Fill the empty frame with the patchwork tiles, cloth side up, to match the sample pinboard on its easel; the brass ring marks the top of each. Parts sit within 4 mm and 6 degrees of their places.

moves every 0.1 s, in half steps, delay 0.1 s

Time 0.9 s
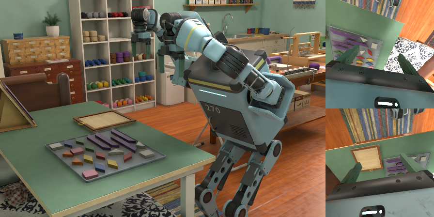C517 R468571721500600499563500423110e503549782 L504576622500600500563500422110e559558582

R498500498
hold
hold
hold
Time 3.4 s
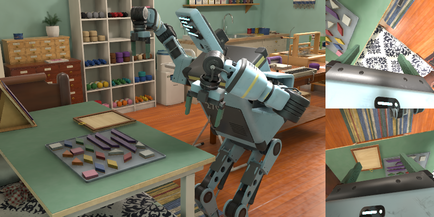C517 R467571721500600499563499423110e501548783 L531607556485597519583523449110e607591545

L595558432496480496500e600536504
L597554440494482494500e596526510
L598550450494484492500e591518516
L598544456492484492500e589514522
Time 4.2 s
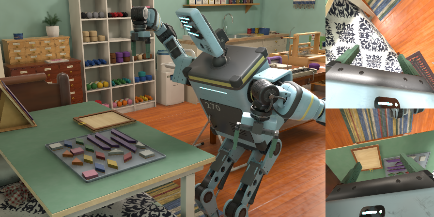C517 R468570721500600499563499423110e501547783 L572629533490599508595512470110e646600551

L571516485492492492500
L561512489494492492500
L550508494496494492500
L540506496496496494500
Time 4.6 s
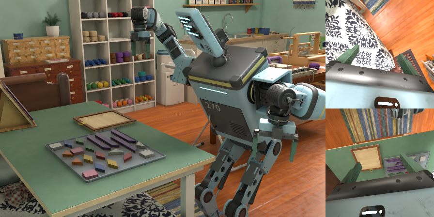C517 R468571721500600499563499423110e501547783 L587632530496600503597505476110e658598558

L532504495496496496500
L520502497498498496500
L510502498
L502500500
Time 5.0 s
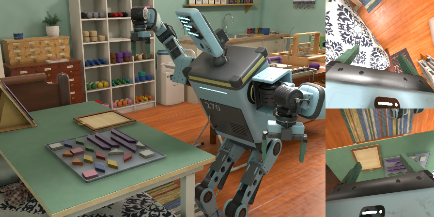C517 R468571721500600499563499423110e501547783 L594633529500600500598500479110e662597561

hold
hold
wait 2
B501497498
B503493495
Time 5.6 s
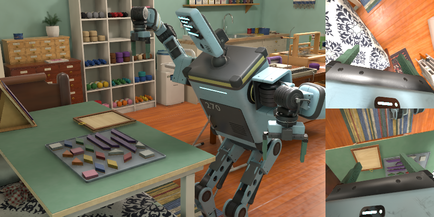C517 R468571721500600499563500423110e501547783 L595633529500600500598500478110e662597561

B505489493
B506486491
B507482489
B508479486
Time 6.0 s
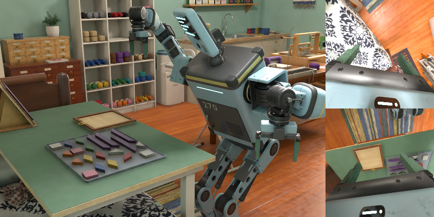C517 R465570724500600499562500422110e499547786 L589633531500600500597500477110e656597562

B510476484
B511473482
B512471481
B513468479
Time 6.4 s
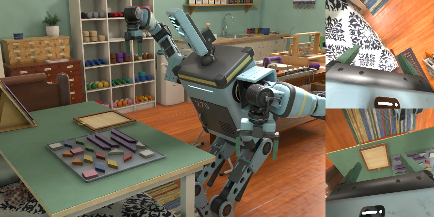C517 R456570736500600499558500419110e494547796 L571633537500600500596500472110e640597564

B513466478
B514464477
B515463476
B515462475
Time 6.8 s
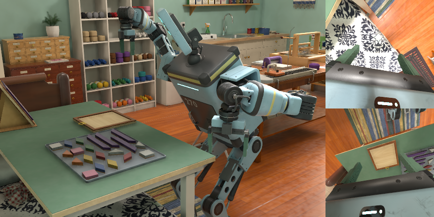C517 R446570753500600499553500415110e488547810 L547633546500600500594500466110e618597569

B515461474
B516461474
B516461474
B515461474
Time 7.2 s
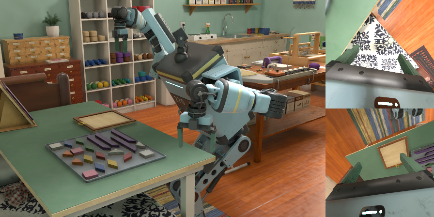C517 R436570772500600499546499411110e482547826 L520633559500600500591500459110e593597575

B515461475
B515463476
B514464477
B513466478
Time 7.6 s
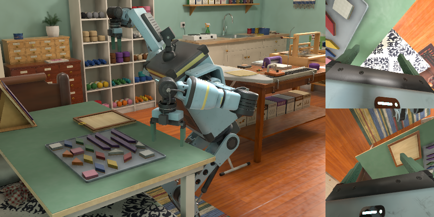C517 R427571793500600499539499408110e477547842 L495633573500600500588500452110e569597584

B513468479
B512471481
B511474483
B509477484
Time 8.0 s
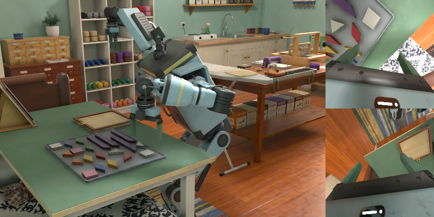C517 R421571810500600499533499406110e474547857 L475633587500600500584500446110e550597593

B508480486
B507483489
B506486491
B504489493
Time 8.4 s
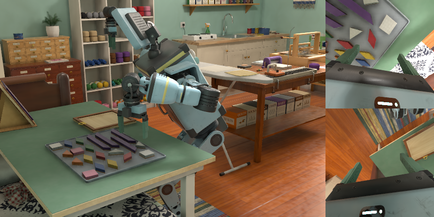C517 R418571822500600499529499404110e473547866 L462633596500600500582500443110e537597600

B503493496
hold
hold
hold
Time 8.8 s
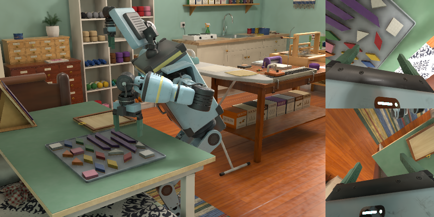C517 R416571826500600499528499404110e472547869 L458633600500600500581500442110e533597602

hold
hold
hold
hold
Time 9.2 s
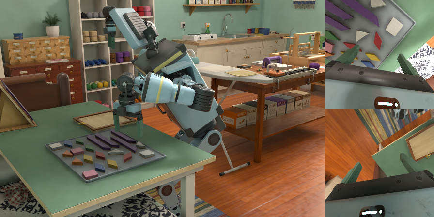C517 R417571826500600499528499404110e472547869 L458633599500600500581500442110e533597602

hold
L492520506500502500460
L484544509500502500460
L490566506500500500460
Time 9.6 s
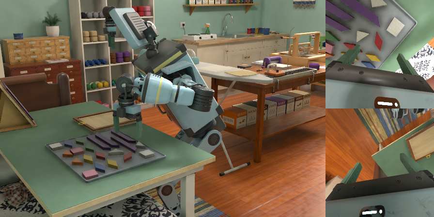C517 R417571826500600499528500404110e472547869 L457636600500600500581500441099e533597602

L500574500500500500461
L506562498500500500500
L504540500
L502518500
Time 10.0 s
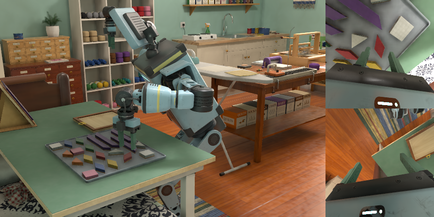C517 R417570825500600499528500404110e472547869 L457650600501600500581500441053e534598602

L500506500
hold
hold
L500516500
L500530500
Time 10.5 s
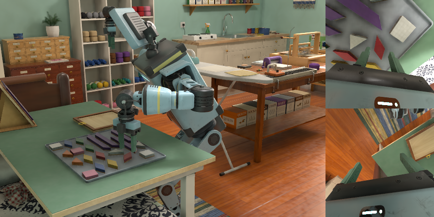C517 R417571826500600499528499404110e472547869 L457652601500600500581500441053e534598602

L502536498
L500532498
L500528500
L500524502
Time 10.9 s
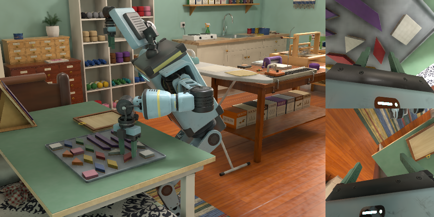C517 R417571825500600499528499404110e472547869 L457658600500600500581500441053e534598602

hold
L500504500
hold
hold
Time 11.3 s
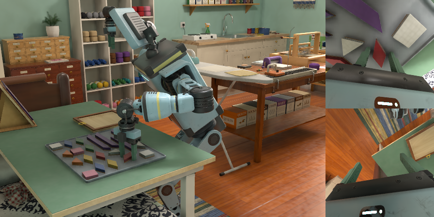C517 R417571826500600499528499404110e472547869 L457661601500600500581500441053e534598602

L500504500
L500506500
L500508500
hold
hold
L500508500500500498475
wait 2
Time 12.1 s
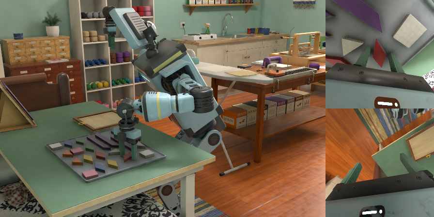C517 R417571826500600499528499404110e472547869 L457661601500600500581500441045e534598602

hold
hold
L502508498500500498495
L504498498
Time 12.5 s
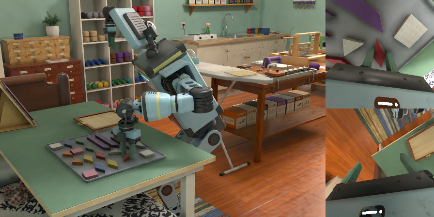C517 R417571826500600499528499404110e472547869 L457661601500600500581500441032e533599602

L504480498
L498464510500504500500
L493462530500512500500
L483456557500524500500
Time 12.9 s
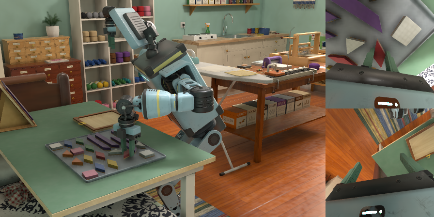C517 R417570825500600499528500404110e472547869 L457656602501600500580500439030e534598602

L476440583500538500500
L471442603500548500500
L469466615502552500500
L467488619502552500500e416522494
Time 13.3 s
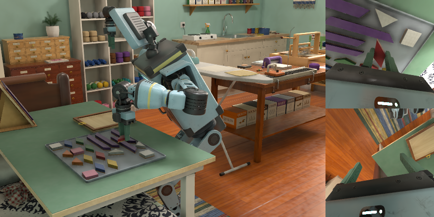C517 R417570826500600499528500404110e472547869 L451645621500600500558500419030e527600601

L467498621500554500500e406522498
L467500621500554500500e394524505
L467502621500554498500e381526515
L467500619502554498500e377524526
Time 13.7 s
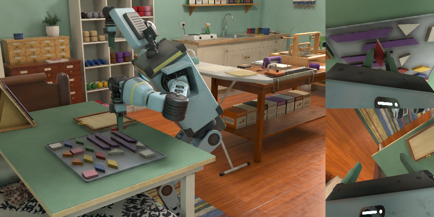C517 R417570825500600500528500404110e472547869 L444645647500600500522500402030e507605600

L467500621502554500500e376512536
L467500621502554500500e376496548
L467500621500554500500e379478555
L467500621500552500500e383478567
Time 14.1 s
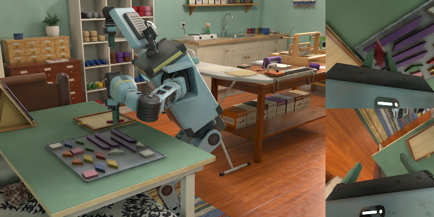C517 R417570825500600500528500404110e472547869 L437645673501600500481500402030e480608608

L467500621502552500500e393478573
L467504621502554500500e400474586
L467510619502554500500e410486592
L469522611502550500500e424504593
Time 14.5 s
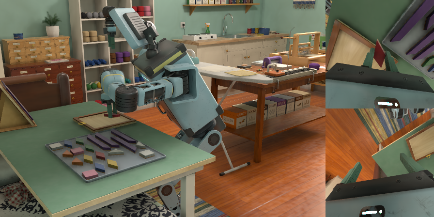C517 R417570825500600500528500404110e472547869 L431645696501600500449500414030e455602624

L473534601502544500500
L478534579502536502500
L484526553502524502500
L491516530500514500500
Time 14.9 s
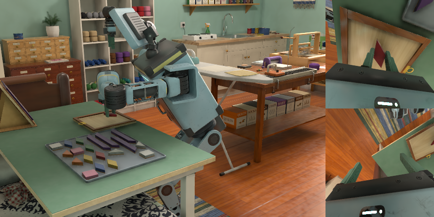C517 R416571826500600499528500404110e472547869 L424652718501600500422500438030e442604642

L495506512
hold
hold
hold
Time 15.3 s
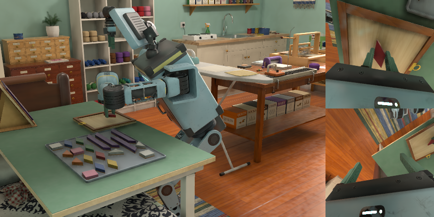C517 R417571826500600499528500404110e472547869 L423653721501600499419500441030e440605646

hold
L502508496502502500500
L506516494502504500500
L504524494
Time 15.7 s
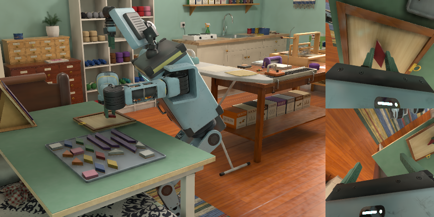C517 R417571826500600499528499404110e472547869 L424654720501600500419501442030e440606646

L502526498
L500522500
L500514500
L500506500
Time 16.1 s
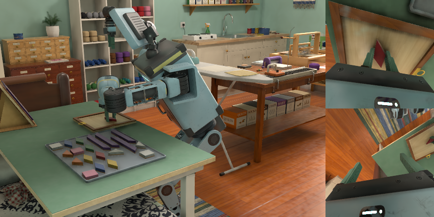C517 R417571826500600499528499404110e472547869 L424659720501600500418501442030e441609645

hold
hold
L500502500498500500510
hold
hold
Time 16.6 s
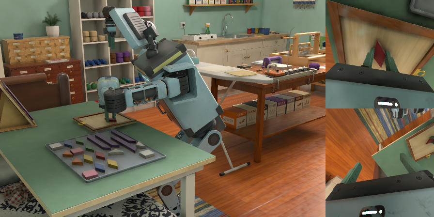C517 R417571825500600499528500404110e472547869 L424659720500600499418500442036e441609645

hold
L502492502
L502476502
L500464490
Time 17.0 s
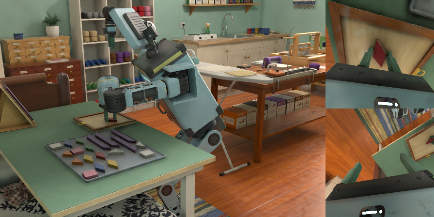C517 R417571825500600499528500404110e472547869 L424658720501600500418500442040e441609645

L503464470500498500500
L507460440500494500500
L510448410500492500500e548468422
L515456391500490500500e566470407
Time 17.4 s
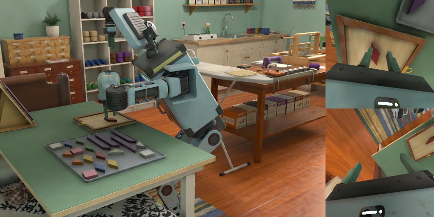C517 R416571826500600499528499404110e472547869 L425649711501600500420500440040e443605639

L517478381500490500500
L518496377500490500500
L518500377500490500500
L518500377500490498500
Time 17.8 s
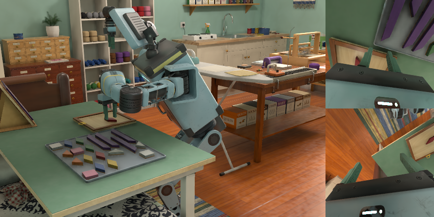C517 R417571825500600499528499404110e472548869 L429645685500600500425500434040e461602619

L518500377500490498500
L518500377498488500500e606492449
L518500377498488500500e602490461
L516500377500490500500e597494470
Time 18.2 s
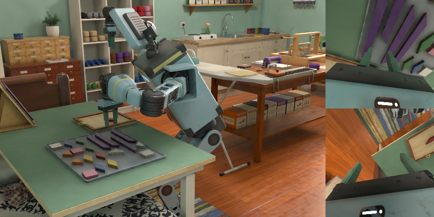C517 R417570825500600499528499404110e472548869 L433645659500600500430500428040e484602605

L518500377500490500500e593496478
L517500379498490500500e581494486
L517500379498490500500
L516500377498490500500
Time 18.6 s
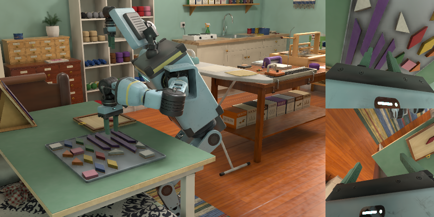C517 R417571825500600499528499404110e472548869 L437645632500600501436501423040e504601600

L518500377500488500500
L518502377500488500500
L515506379498490500500
L515516385498490500500
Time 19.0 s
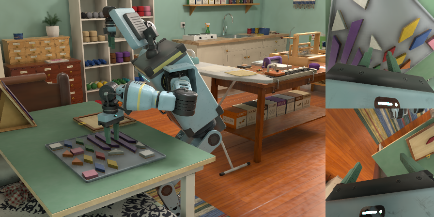C517 R417570826500600499528499404110e472548869 L441645605500600501442501418040e516601600

L513530396498492500500
L510534418498494500500
L507526444498494500500
L503514468
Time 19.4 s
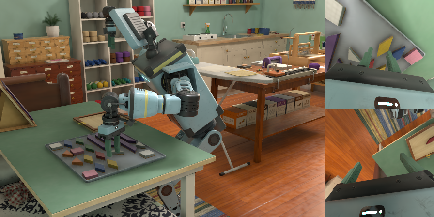C517 R417570825500600499528499404110e472548869 L444651585501600501447501415040e519601600

L501506488
hold
hold
hold
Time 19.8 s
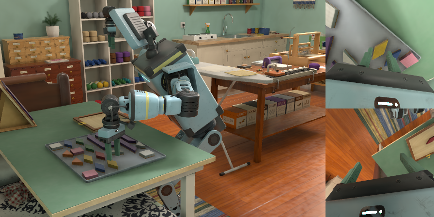C517 R417571826500600499528499404110e472548869 L444652582501600500448500415040e519602600

L498516500500500500506
L498530500500502502500
L498534500
L500528500
